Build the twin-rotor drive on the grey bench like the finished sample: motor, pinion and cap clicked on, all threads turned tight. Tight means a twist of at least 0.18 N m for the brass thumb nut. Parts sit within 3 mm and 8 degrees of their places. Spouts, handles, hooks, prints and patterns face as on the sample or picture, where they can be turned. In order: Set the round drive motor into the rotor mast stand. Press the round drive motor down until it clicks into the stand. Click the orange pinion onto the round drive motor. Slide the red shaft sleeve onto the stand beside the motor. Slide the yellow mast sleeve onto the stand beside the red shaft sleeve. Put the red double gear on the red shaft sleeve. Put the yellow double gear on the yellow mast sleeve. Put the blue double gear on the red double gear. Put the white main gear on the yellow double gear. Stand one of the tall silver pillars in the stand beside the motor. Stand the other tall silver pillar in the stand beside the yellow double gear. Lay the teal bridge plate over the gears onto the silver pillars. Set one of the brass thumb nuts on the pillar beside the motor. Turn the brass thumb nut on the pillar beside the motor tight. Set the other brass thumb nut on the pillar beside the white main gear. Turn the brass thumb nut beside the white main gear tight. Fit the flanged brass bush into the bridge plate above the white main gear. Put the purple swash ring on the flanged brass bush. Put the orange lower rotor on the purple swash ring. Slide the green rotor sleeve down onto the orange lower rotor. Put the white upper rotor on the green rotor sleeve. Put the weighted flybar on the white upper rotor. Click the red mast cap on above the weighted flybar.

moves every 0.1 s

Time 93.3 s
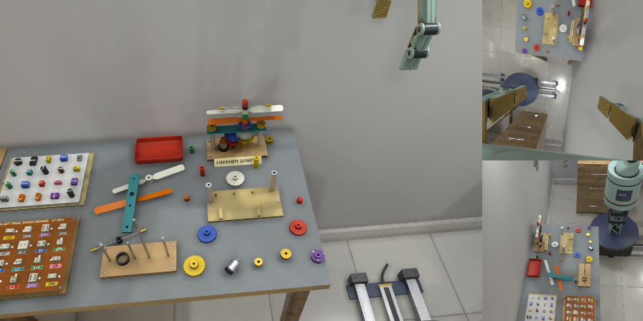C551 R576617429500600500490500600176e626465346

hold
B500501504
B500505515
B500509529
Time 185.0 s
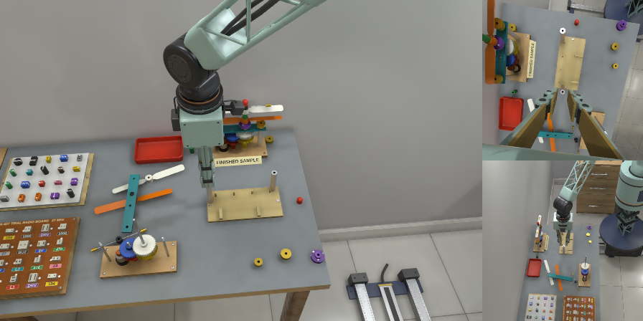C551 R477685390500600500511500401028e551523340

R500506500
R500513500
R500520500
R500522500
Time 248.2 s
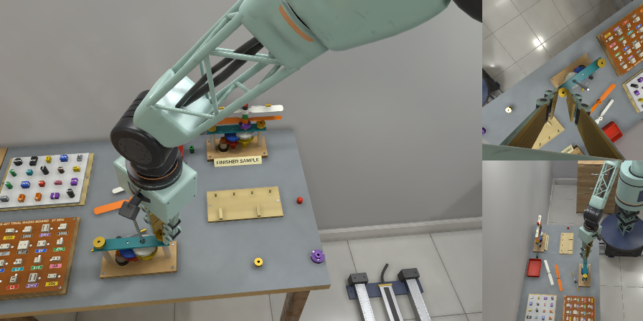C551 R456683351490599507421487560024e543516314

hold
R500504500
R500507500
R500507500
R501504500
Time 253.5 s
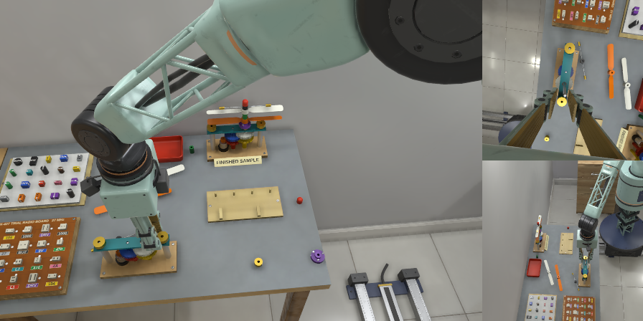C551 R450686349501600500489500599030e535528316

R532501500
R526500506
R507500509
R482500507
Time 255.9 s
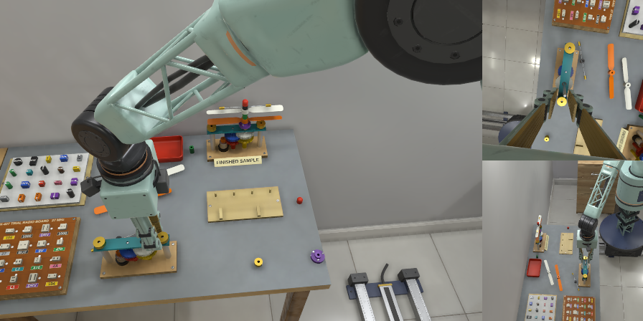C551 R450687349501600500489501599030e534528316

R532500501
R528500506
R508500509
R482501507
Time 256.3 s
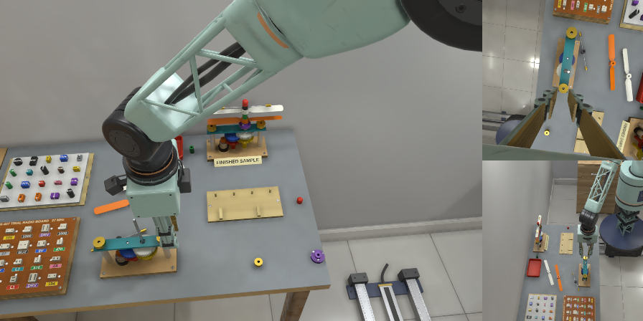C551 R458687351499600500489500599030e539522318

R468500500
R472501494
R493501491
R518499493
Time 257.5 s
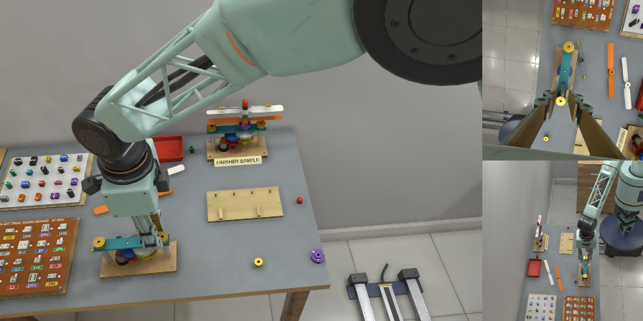C551 R450687351502600499489501599031e534529317

hold
R499500496
R503500491
R519500494
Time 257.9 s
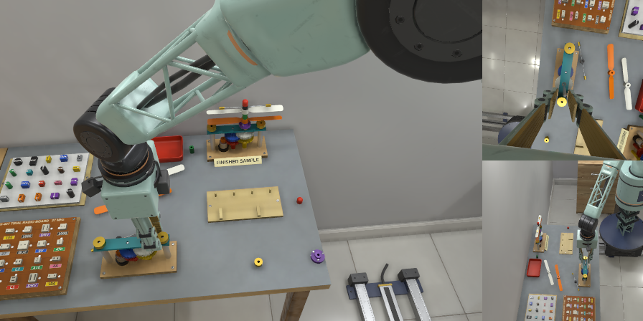C551 R450687349500600500489500599031e535527316

R532499501
R527499506
R509498510
R483499507
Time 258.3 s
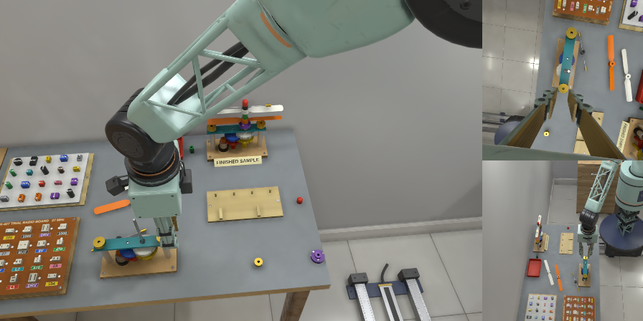C551 R458687352498600501489499599031e540522318

R467501499
R471502494
R492501491
R518499494
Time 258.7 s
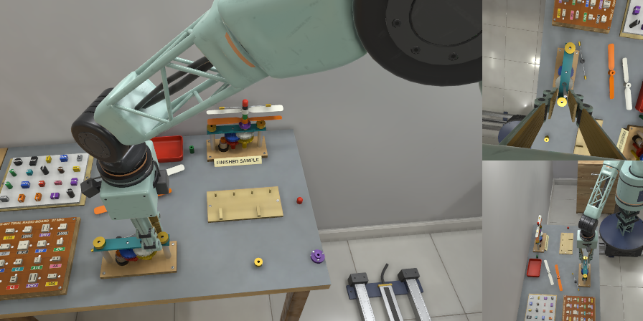C551 R450687349501600500489500599031e534528316

R532500500
R528500506
R511500509
R492500508
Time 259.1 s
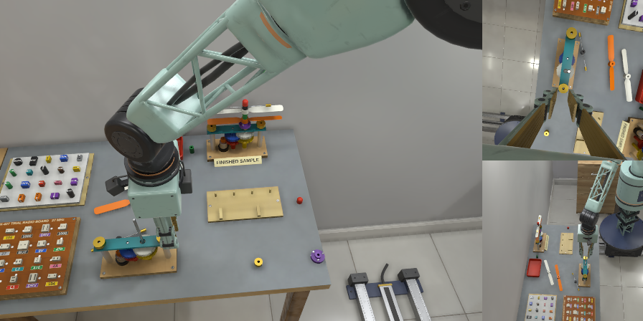C551 R458687352498600501489499599030e539522318

R484500502
R484500498
R493501496501498501500
R499500497501484501500
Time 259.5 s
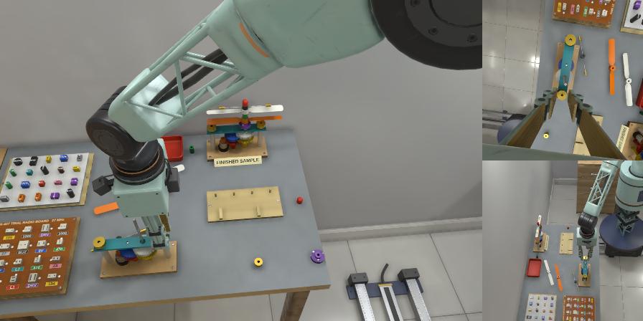C551 R454687351501600500487501599030e537525317

R500500499500468501500
R499500500500461500500
R500500500500460500500
R500500500500461500500
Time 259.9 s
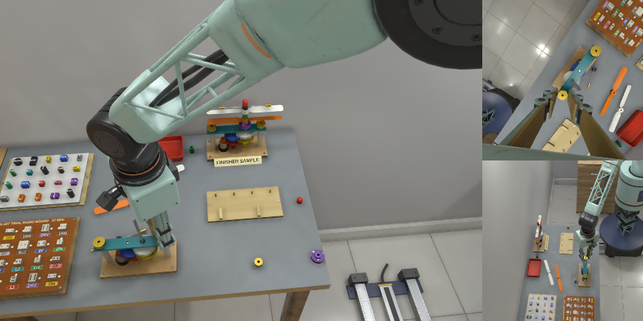C551 R454687350500600500438500578030e537525317

R500500501500474500500
R500499500500490501500
hold
R500500500500500500470
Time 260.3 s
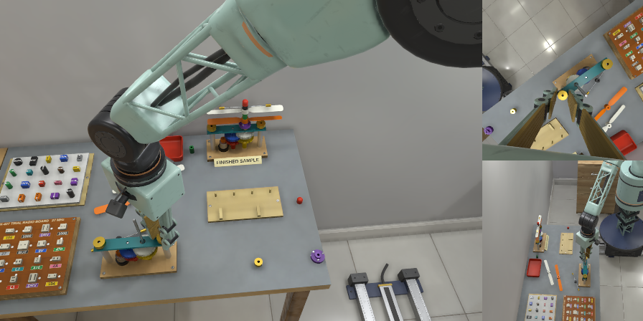C551 R454687350500600500421500561030e537525317

R500501500
hold
hold
hold
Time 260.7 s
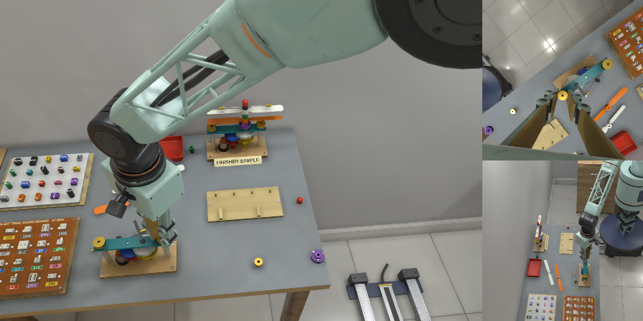C551 R454687350500600500421500561024e537525317

hold
hold
hold
R500498500500508500500
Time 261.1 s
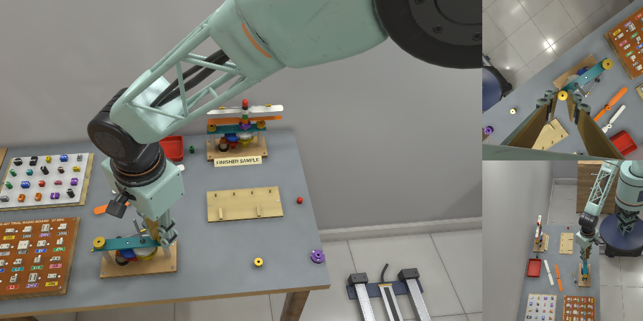C551 R454687350500600500421500562024e537525317

R500497500500518500500
R500497500500529500500
R500497500500537500500
R500497500500540500500
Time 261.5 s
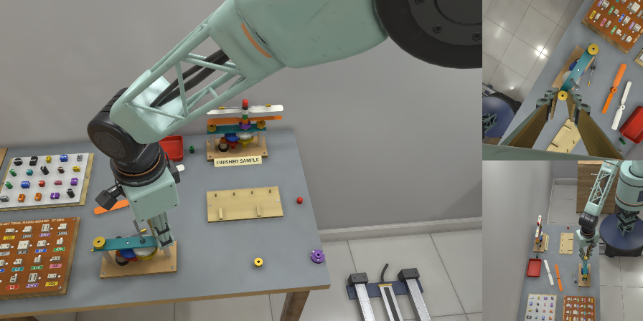C551 R454687350500600500455500589024e537525317

R500497500500541500500
R500497500500542500500
R500497500500543500500
R500497500500543500500
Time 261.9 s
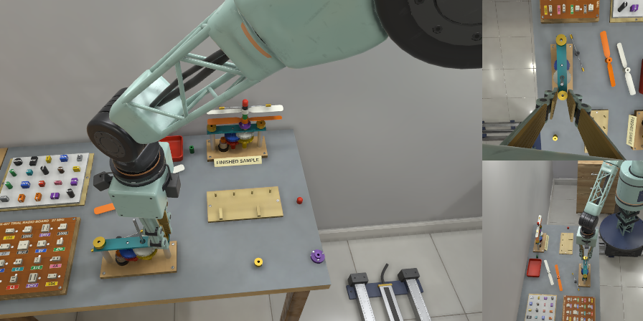C551 R454687350500600500513500599025e537525317

R500497500500543500500
R500497500500542500500
R500497500500542500500
R501497500500538500500
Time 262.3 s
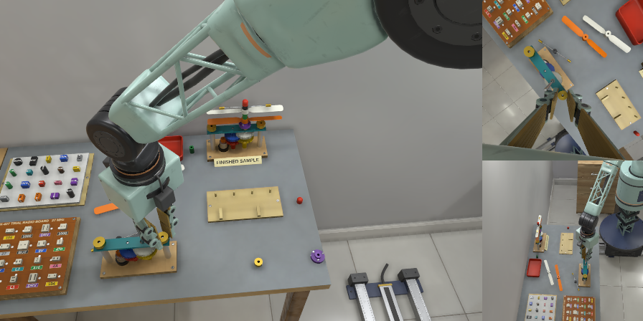C551 R454687350500600500567500574024e537525317

R501497500500522500500
hold
hold
R500498500500502500514
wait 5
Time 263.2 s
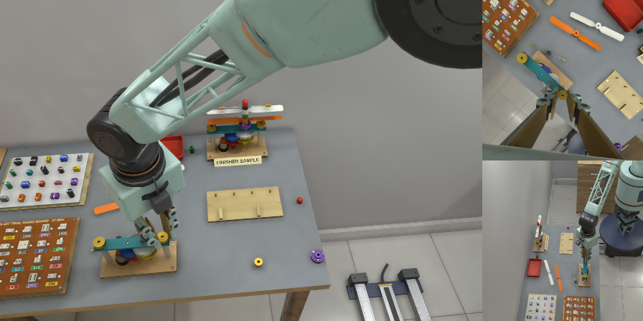C551 R454687350500600500575500566023e537525317

hold
hold
hold
hold
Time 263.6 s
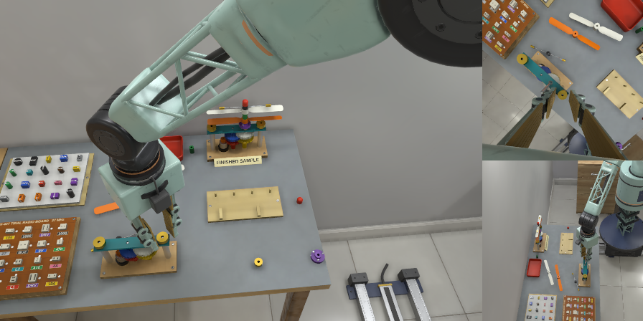C551 R454686350500600500576500565038e537525317

R500500500
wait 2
R500501500500493500493
R500503500500483500500
R500502500500473500500
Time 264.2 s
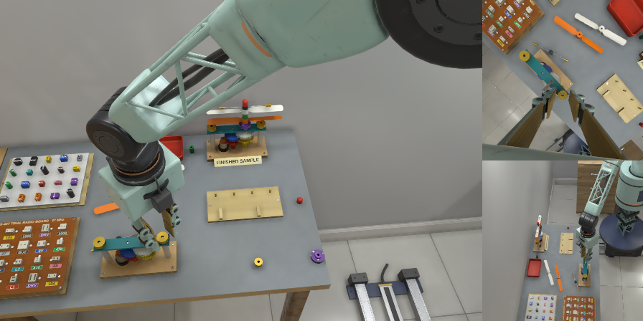C551 R454687350500600500567500574031e537525317

R500501500500465500500
R500499500500461500500
R500500500500460500500
R500500500500461500500
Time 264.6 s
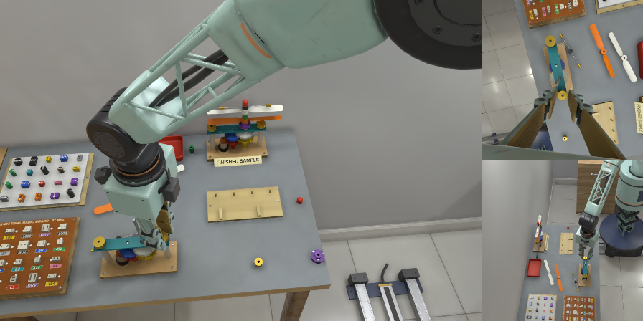C551 R454687350500600500516500599031e537525317

R500500500500461500500
R500500500500461500500
R500500500500461500500
R500500500500461500500
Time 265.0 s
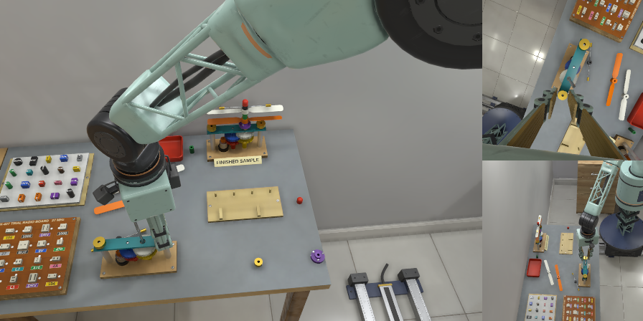C551 R454687350500600500458500591031e537525317

R500500500500461500500
R500500500500465500500
R500500500500481500500
hold
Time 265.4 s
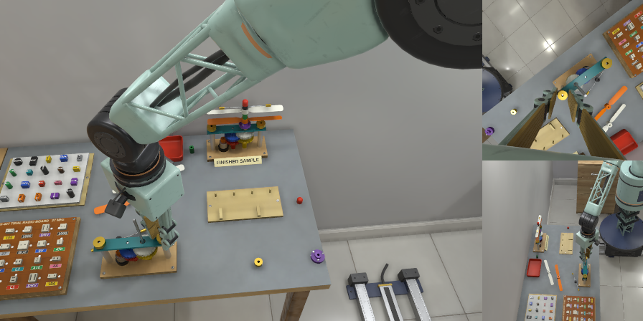C551 R454687350500600500421500562031e537525317

R500500500500500500500
R500500500500500500469
hold
hold
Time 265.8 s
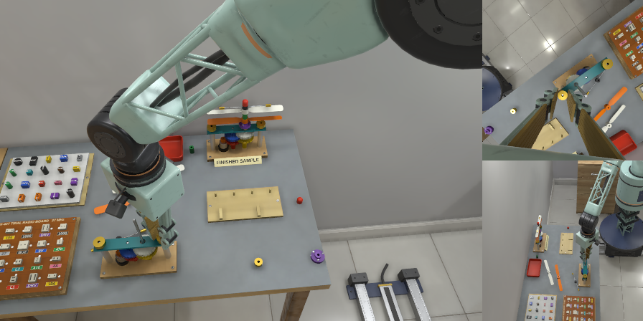C551 R454687350500600500421500561025e537525317

hold
hold
hold
hold
hold
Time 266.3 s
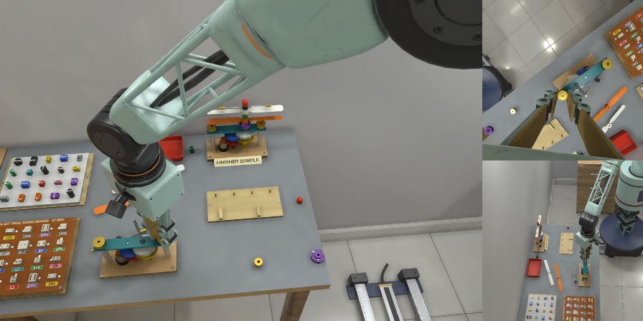C551 R454687350500600500421500561024e537525317

R500497500500508500500
R500495500500517500500
R500495500500529500500
R500495500500538500500
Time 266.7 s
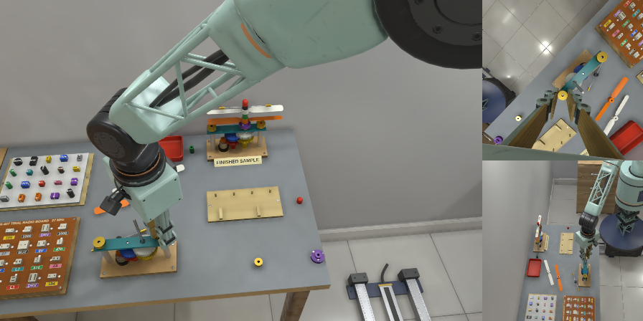C551 R454687350500600500436500577024e537525317

R500495500500542500500
R500496500500543500500
R500496500500542501500
R500496500500541501500
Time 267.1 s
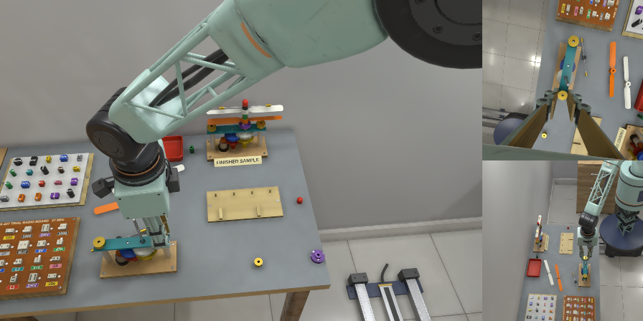C551 R454687350500600500491500600024e537525317

R501496500500543500500
R501496500500543499500
R500497500500542500500
R500497500500542500500
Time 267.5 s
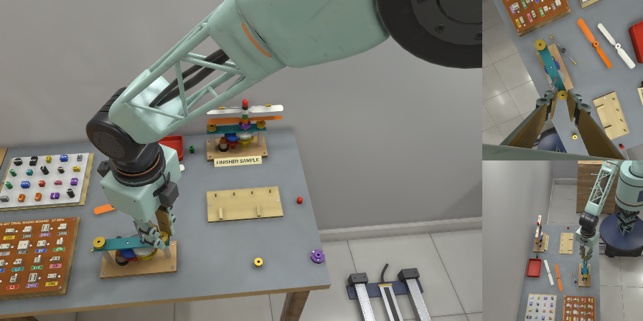C551 R454686350500600500549500587025e537525317

R500497500500538500500
R500497500500522500500
hold
hold
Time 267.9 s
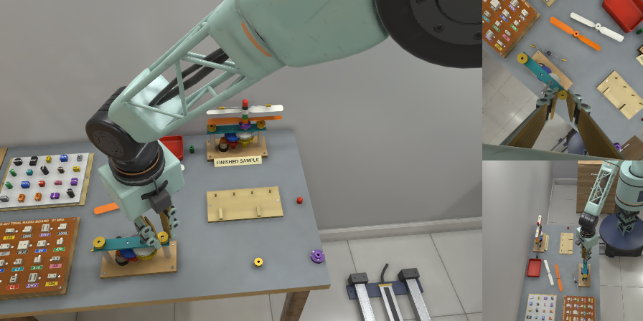C551 R454686350500600500575500567024e537525317

R500497500500502501514
hold
R500497500500502500500
hold
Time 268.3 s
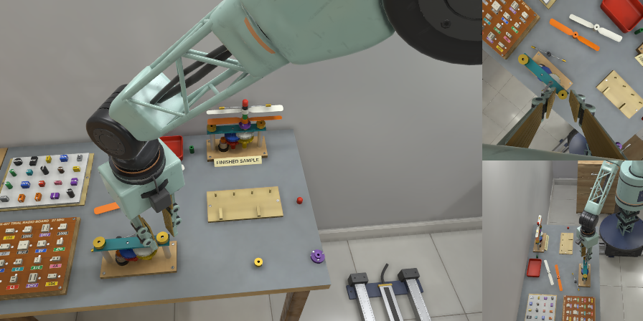C551 R454685350500600500576500565038e537524317

hold
R501501500
hold
hold
hold
